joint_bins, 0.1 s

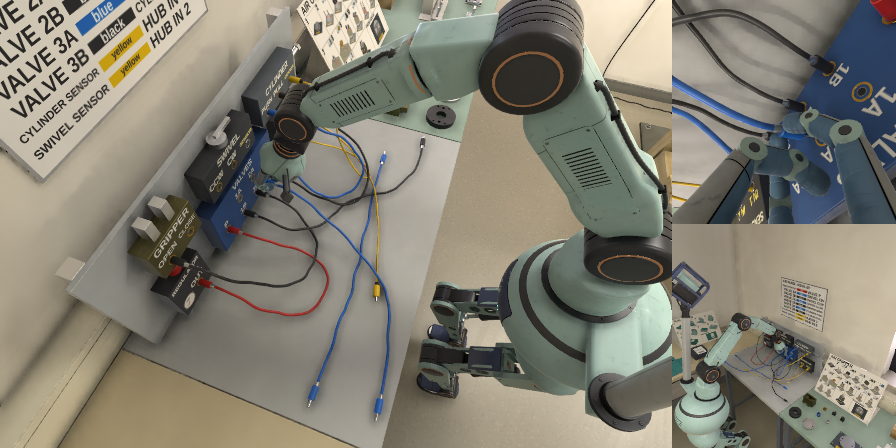R joints 0 30 88 -2 32 3, 616 -4 104, 35 -2 -94, 94 -3 35, 18, tips 0 28 101, 11 1 143, -12 1 144. Torso joints 216. Base. Camera 312 435 787, 17 -49 -86, -94 -34 1

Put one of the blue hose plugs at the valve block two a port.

128 128 128 128 129 128 26 128 128 128 128 128 128 128 128 128 128 128 128 128
